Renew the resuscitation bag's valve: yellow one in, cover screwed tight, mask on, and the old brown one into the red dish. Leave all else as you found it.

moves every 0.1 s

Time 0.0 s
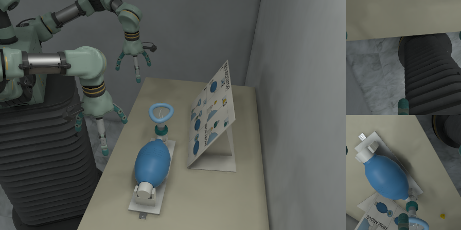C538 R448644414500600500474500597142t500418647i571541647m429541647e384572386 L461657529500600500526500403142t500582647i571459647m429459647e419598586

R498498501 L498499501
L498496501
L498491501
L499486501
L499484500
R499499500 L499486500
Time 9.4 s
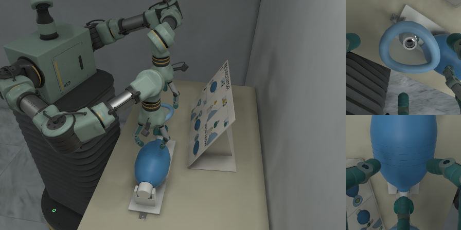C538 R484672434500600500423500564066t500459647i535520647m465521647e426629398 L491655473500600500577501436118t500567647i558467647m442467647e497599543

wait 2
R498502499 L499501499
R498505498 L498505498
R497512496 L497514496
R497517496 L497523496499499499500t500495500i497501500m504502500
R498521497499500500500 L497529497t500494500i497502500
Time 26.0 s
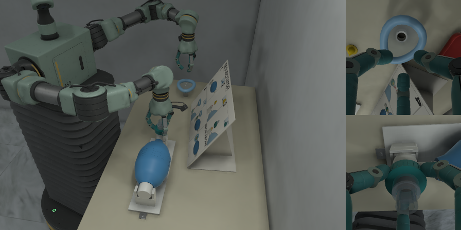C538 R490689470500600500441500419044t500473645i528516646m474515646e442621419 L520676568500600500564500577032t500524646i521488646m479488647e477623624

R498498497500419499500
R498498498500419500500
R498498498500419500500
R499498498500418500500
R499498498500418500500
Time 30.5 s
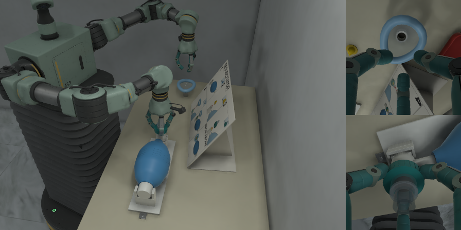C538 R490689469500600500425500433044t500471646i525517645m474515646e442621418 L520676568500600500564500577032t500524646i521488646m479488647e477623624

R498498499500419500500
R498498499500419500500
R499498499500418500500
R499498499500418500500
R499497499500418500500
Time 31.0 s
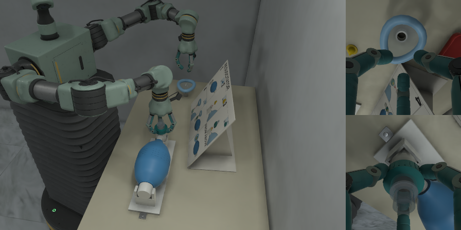C538 R490689469500600500523500403044t500471646i525517645m474515646e441616419 L520676568500600500564500577032t500524646i521488646m479488647e477623624

R499497499500419500500
R499497499500421500500
R498497500500429500500
R498497500500440500500
R498495500500460500500
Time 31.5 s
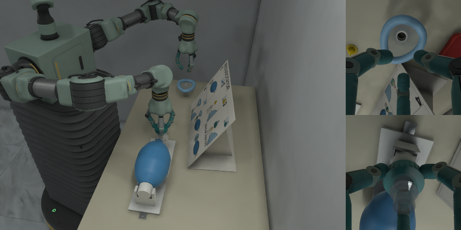C538 R490688469500600500593500463044t500471646i525517645m474516646e441612421 L520676568500600500564500577032t500524646i521488646m479488647e477623624

R499493500
R499493500i458471466m544476466
R498494500
hold
hold
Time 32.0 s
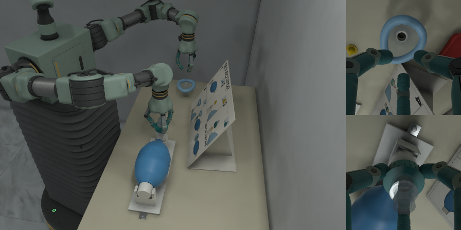C538 R490686469500600500597500475044t500471646i525516646m474516646e441611421 L520676568500600500564500577032t500524646i521488646m479488647e477623624

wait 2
R499496500
R499492500
R499483500
R498475499
R497469497
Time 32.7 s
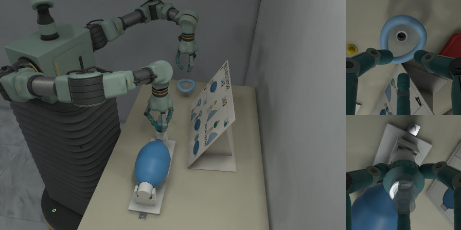C538 R490684469500600500597500475044t500471646i525516646m474516646e440608421 L520676568500600500564500577032t500524646i521488646m479488647e477623624

R495468492500501500500 L498498498
R488473478500504500500 L496498490
R479480461500507500500 L492498478
R471488443500511500500 L487498458
R465494432500513500500e459499446 L482498439e528489466
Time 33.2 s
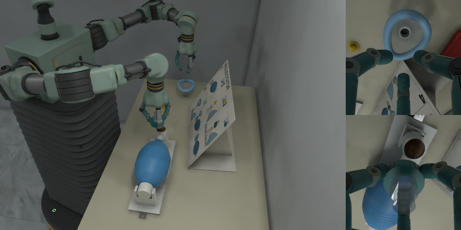C538 R486673460500600500595500469044t500471646i525516646m474516646e433602413 L518676563500600500564500577032t500524646i521488646m479488647e479622621

R462497426500514500500 L478498426
R462499425500514500500 L476499421
R463499428500513501500 L475499420
R466499436500512501500 L475499420
R474498452500509501500 L474499419
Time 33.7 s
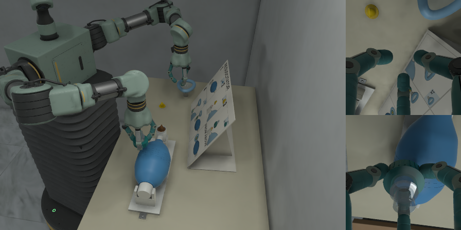C538 R473673435500600500589500454044t500471646i525516646m474516646e414602393 L511676537500600501564499577032t500524646i521488646m479488647e492618602

R483499469 L474499419
R491499485 L474498418
R496499494499501500500 L475499419
L475499419
L475500419e510499417
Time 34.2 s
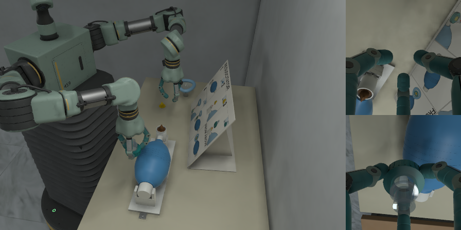C538 R468673425500600500586500448044t500471646i525516646m474516646e408603389 L501676503500600501564500577032t500524646i521488646m479488647e502618573

L475503419e504500416
L475506421
Ri459471466m544477467 L478509431
L482509444
L488506464
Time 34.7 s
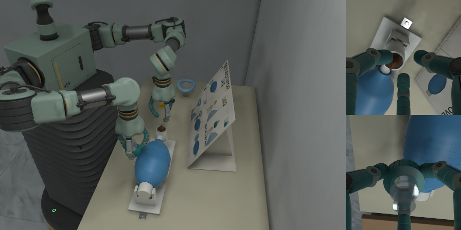C538 R468673424500600500586500448044t500471646i526515646m475517646e408602389 L492678474500600501564500577032t500524646i521488646m479488647e502618544

L493503481
Ri456475466m541473467
L499499499
Ri453478466m538471469
R499499501
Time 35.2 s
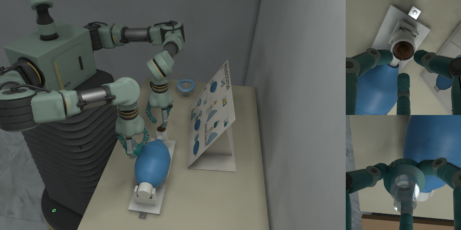C538 R468673425500600500586500448044t500471646i529513646m478519645e408602389 L490679469500600500564500577032t500524646i521488646m479488647e501619538

hold
hold
Rt501537479i454478465m539471468
hold
R499498503 L499499503
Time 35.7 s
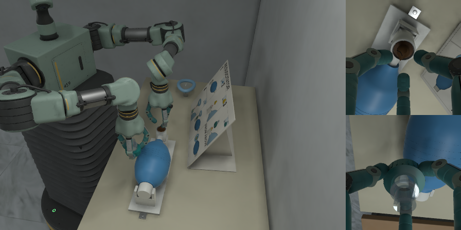C538 R467673424500600500586500448044t500471646i528514646m477518646e408602389 L490679469500600500564500577032t500524646i521488646m479488647e501619539

Rt501537479i453478464m539470468
hold
R500499502
hold
Rt501537479i457474465m543474466
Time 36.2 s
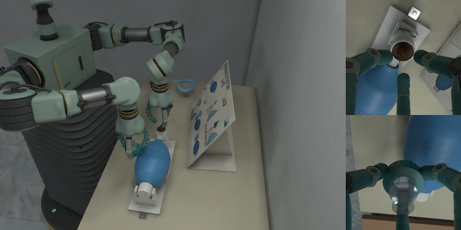C538 R468673425500600500586500448044t500471646i522518645m472514647e408602389 L490679469500600500564500577032t500524646i521488646m479488647e501619539

hold
Rt501537478i461471466m547477465
L499500502
L498501502500499500500
Ri461471466m547478465 L498505502
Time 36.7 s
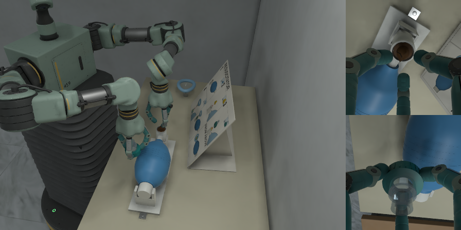C538 R468673425500600500586500448044t500471646i522519645m471513647e408602389 L490679469500600500564500577032t500524646i521488646m479488647e501619539

L497509501
L498514501500499500500
Rt501537479i461471468 L498517501t500497500i498501500m503501500
L499516501t500495500i497502500m504502500
L499513501i496502500m504502500
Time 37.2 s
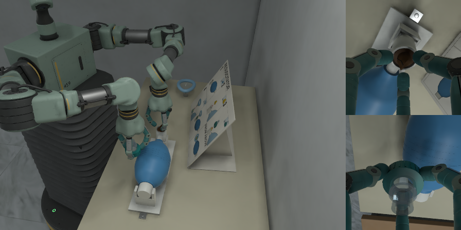C538 R468673425500600500586500448044t500471646i523518645m472514647e408602389 L490685469500600500563500578028t500521646i520489646m481489647e501623539

Ri461470466m546478465 Lt500496500i496502500m504503500
Lt500496500i496502500m504503500
Ri461470467m546478465 Lt500496500i496502500m504503500
Lt500498500i496502500m500500499
Lt500501500i496502500m500500499
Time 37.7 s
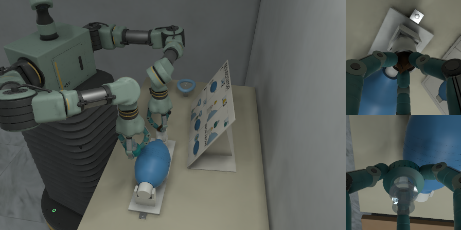C538 R468673425500600500586500448044t500471646i525517645m474516646e408602389 L490686470500600500563500578018t500517647i514492646m484491647e502624539

L499501501i496502500
Li496503500
Lt500497499i498502498m504502498
Lt500494498i495503497m508504497
Rt501537479i456475466m541474467
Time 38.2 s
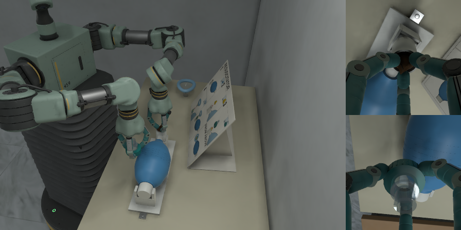C538 R468673425500600500586500448044t500471646i528513646m478519645e408602389 L490687469500600500563500578016t500517646i512493646m485491646e502624539

Lt500494498i494503497m507504497
Rt501537479i454477466m539472469 Lt500494497i493504496m508505496
L499500501t500493497i492505495m509506495
L499497501t500492497i491505495m510507495
L499493501t500492496i490506494m510507494
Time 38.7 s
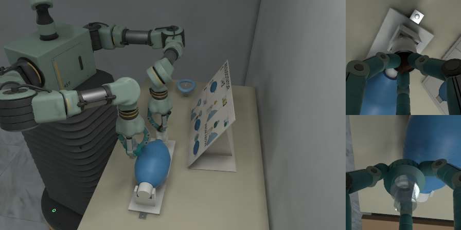C538 R468673425500600500586500448044t500471646i528514646m477519645e408602389 L490687470500600500563500578014t500515646i511494645m486492646e502624539

Rt501537479i454477466m539471469 L499487501t500491496i489506494m511508494
L499481503t500490495i489506494m512508493
Rt501537479i454477465 L500478511m513509492
Rt501537479i453476463m539471468 L501478524t500489495i489506494m514509492
L503482545
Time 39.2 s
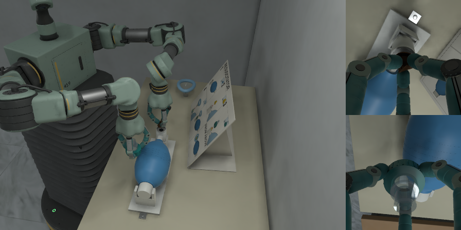C538 R468673425500600500586500448044t500471646i527515646m476518646e408602389 L490682471500600500563500578011t500514645i509495644m487492645e502620541

L504488565
L507493580
L509497588
L513499590m512510492
L516499590
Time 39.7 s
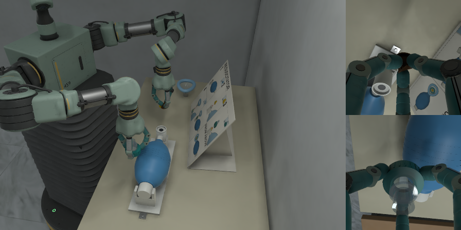C538 R468673425500600500586500448044t500471646i523518645m472514646e408602389 L493678500500600500563500578010t500514645i509495645m487492645e503619570

Rt501537479m544477468 L520499589
Rt501537479i459471464m545478468 L524499588
L529499586
L533499584
Rt501537479i460470464m546478468 L539499581
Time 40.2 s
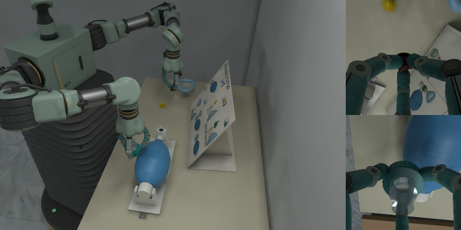C538 R468673425500600500586500448044t500471646i522519645m471514646e408602389 L504678533500600499563501578010t500514645i509495645m487493645e492621603

L545499578
L552498572
Rt501537479i461471466m545478468 L559498566
L568498554e498497502
L576500542e512495484
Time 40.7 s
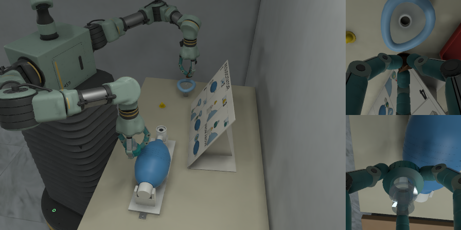C538 R468673425500600500586500448044t500471646i523518645m472515646e408602389 L524678560499600499563501578010t500514645i509495645m487493645e483623617

L583507525i489505494m512510492e526494464
Rt501537479i461470466m546479468 L585516511
L577530501
L564541495
L542546494
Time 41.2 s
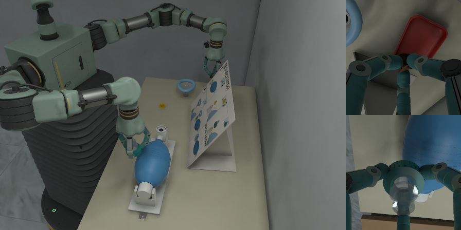C538 R468673425500600500586500448044t500471646i524517645m473516646e408602389 L555686567499600500563501578010t500514645i509495645m487493645e493623601

L523545495
L508534496
L501521497
L499509498
Rt501537479i456475466m541474468
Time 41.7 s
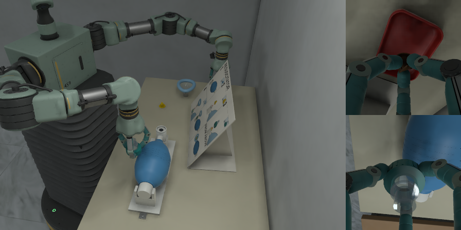C538 R468673425500600500586500448044t500471646i528514646m477519646e408602389 L561699566500600500563500578010t500514645i508495645m487493645e497630595

hold
Rt501536479i455476466m539472469 Lt500489494i490505495m512511492
hold
hold
hold
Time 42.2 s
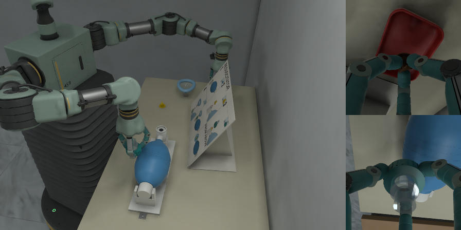C538 R468673425500600500585500448044t500471646i528514646m477518646e408602389 L561699565500600500563500578010t500514645i508495645m486493645e497630595

Rt501537479i455477466
L498498498
Rt501537479i455477465m539472468
hold
L498498498
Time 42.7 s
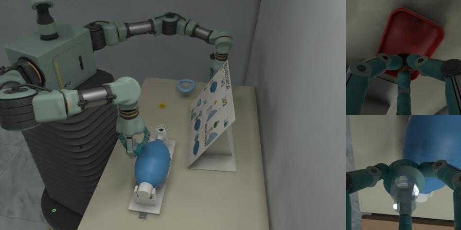C538 R468673425500600500586500448044t500471646i527515646m476518646e408602389 L561699565500600500563500578010t500514645i508495645m486493645e497630595

Rt501537479i454476464m539472469
hold
Rt501537479m539471469
Rt501537479i454476463m539471468 L498498500
Rt501537479i454476462 L499500500
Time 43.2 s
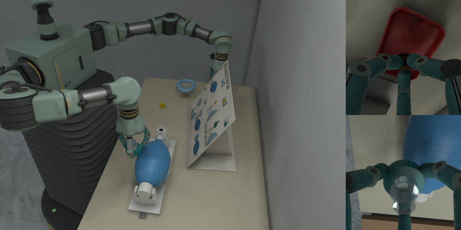C538 R468673425500600500586500448044t500471646i525516645m474517646e408602389 L561699565500600500563500578010t500514645i508495645m486493645e497630595

Rt501537479 L500503501
L501510501
Rt501537479i459471464m544477468 L502517501
L502523501t499489494i492505495m513510492
Rt501537479i463469466m548481468 L500526500t499490495i493504496m511509493
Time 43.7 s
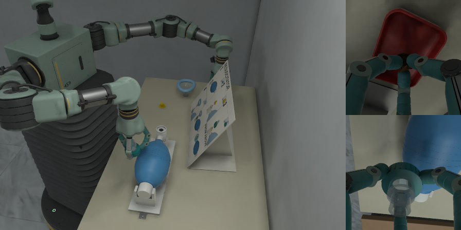C538 R468673425500600500586500448044t500471646i519520644m469512646e408602389 L562705565500600500563500578010t500514645i508495645m486493645e498633593

L499522500t500496498i497502498m505504497
Rt501537479i464468467m548481468 L498516499t500501500i500499500m499500500
Rt501537479i465469470 L498508500t500502500i501499500m498499500
Lt500503500i502498500m498499500
Rt501537479i464469469m548481468 Lt500504500i504498500m497498500
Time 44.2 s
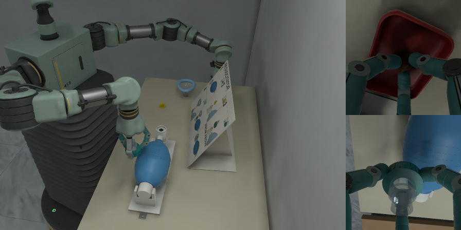C538 R468673425500600500586500448044t500471646i521519645m471514646e408602389 L562710565500600500563500578015t500517646i510494645m484492646e498636592

Rt501537479i463469467 Lt500507500i510494501m494496500
L499495500i510495501
L499490500t500504501m497498501
L499475500i504498501m500499501
Rt501537479i458473467m542475468 L498460499
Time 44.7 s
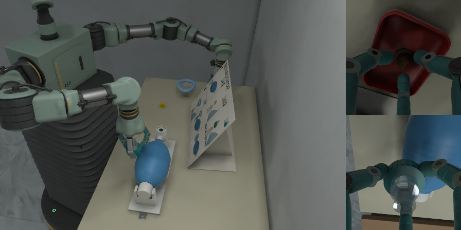C538 R468673425500600500586500448044t500471646i528513646m478519646e408602389 L562707565500600500563500578032t500524647i520488646m479488647e498635593

L495446499
Rt501537479i455476466m538472469 L491439499500501500500
L476440501500504500500
Rt501537479i454477466 L456446502500507500500
L435460501500510500500
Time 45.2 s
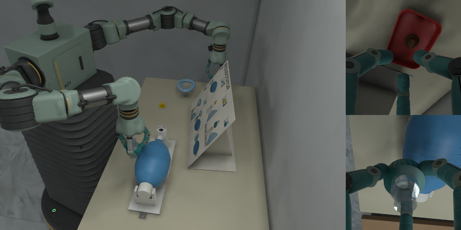C538 R468673425500600500586500448044t500471646i528514646m478519645e408602389 L555686566500600500566500575031t500524647i521488646m479488647e495624599

L420475499500512500500
Rt501537479i454477465m538471469 L412487492500514501500
Rt501537479m537471469 L410495485500515501500
Rt501537479i453478465 L411498475500515501500
Rt501537479i453477463m538471469 L414499467500515501500
